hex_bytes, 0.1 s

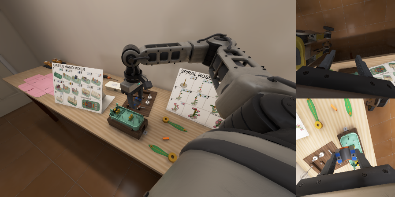R -57 325 343, 0 100 0, -58 0 -82, 55. L -340 203 11, 0 100 0, -64 0 77, 60. Base. Head -40 42. Camera 547, 0 67 74, 100 0 0

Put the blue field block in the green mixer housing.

80080080080080080098180080080080080080075180080086E800800
